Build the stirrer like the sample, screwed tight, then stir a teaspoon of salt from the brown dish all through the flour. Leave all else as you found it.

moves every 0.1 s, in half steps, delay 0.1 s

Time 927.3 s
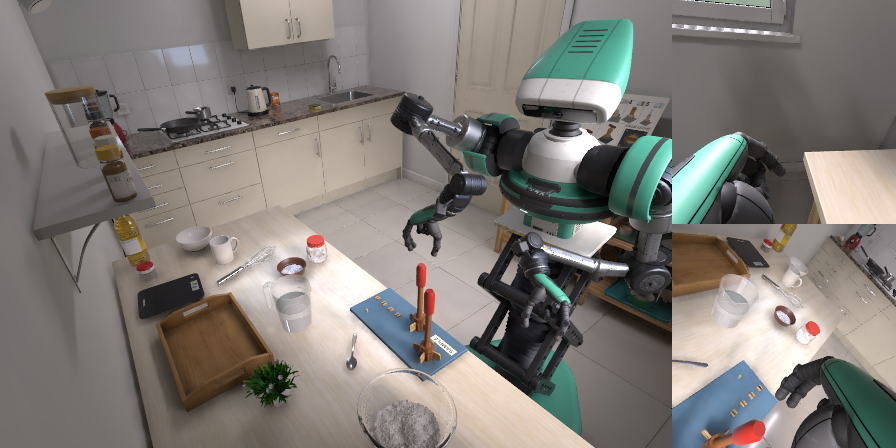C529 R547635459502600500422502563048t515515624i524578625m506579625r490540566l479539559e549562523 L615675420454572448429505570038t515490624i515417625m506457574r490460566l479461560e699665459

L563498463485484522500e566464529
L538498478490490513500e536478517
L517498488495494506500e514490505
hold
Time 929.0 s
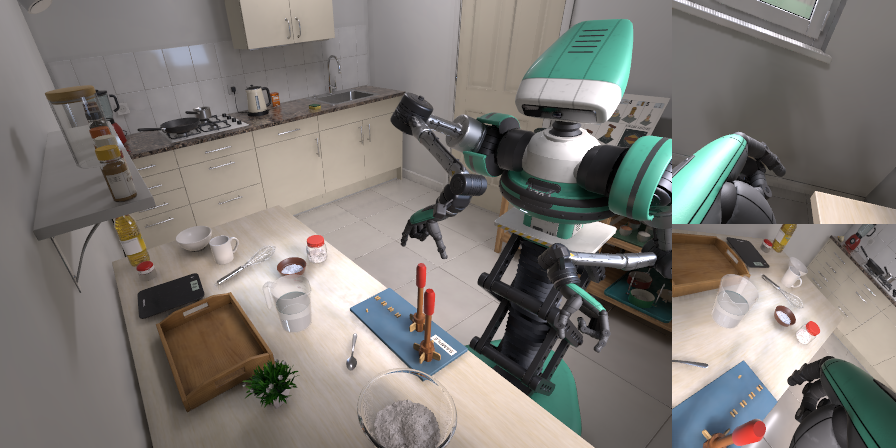C529 R547635459502600500422502563071t515488623i515605623m506543578r490540566l479539559e549563523 L629674410450558435421500561038t515490624i515417625m506457574r490460566l479461560e715658464

R487508499500496497500t500513502i500485502
R472522495498492496500t500515500i500483497
R449540493496486493500t500511497i500488492
R430554489493480490500t500509492i500489484
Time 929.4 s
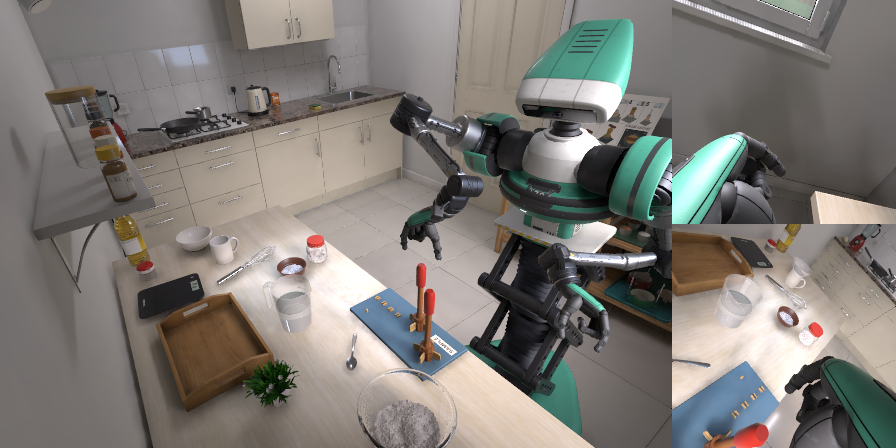C529 R544637458503600499420503560052t515500625i515591625m506544574r490540566l479539559e548564524 L629674410450558435421500561038t515490624i515417625m506457574r490460566l479461560e715658464

R415564488491476489500t500510486i501489486
R410568487491474489500t501510485i501490490e479542522
R409570489488474489500t501511489i501490497e482540519
R410570487490474490500t502512494i501494499
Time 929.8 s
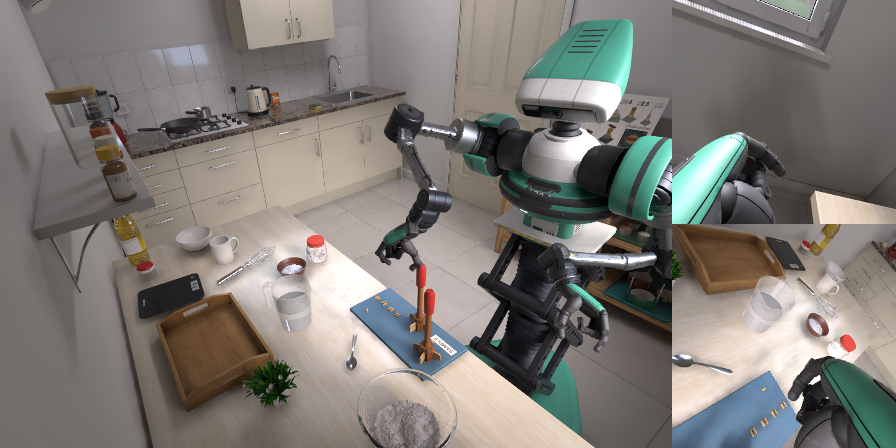C529 R529649456512599496413512547032t516513612i516576608m506544574r490540566l479539559e544572528 L628674410450558435421500561038t515490624i515417625m506457574r490460566l479461560e715658464

R416574490490476496500t501510498i501495500
R428584492489478503500t501509499i501495500
R441592499488480510500t500501499i501494498m500500499r500500499l500500499
R451598503486482517500t500496500i500498500m499500500r500500501l500500501
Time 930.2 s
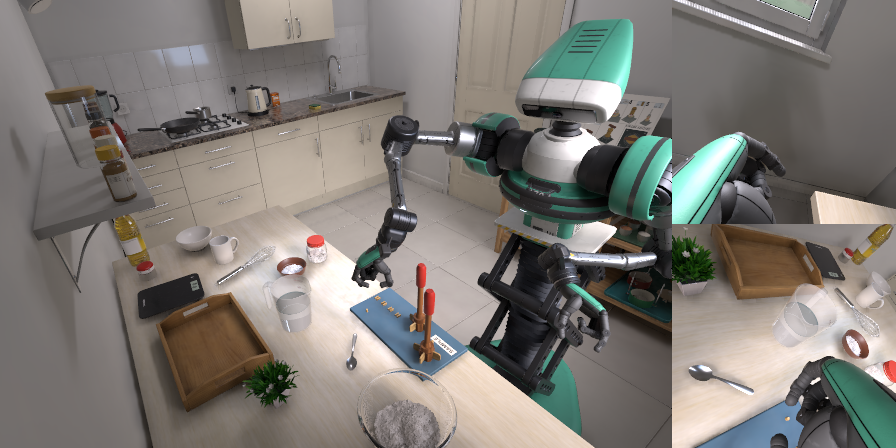C529 R513664453517598492407519531016t517525606i517568608m506544574r490540566l479539559e541581530 L628674410450558435421500561038t515490624i515417625m506457574r490460566l479461560e715658464

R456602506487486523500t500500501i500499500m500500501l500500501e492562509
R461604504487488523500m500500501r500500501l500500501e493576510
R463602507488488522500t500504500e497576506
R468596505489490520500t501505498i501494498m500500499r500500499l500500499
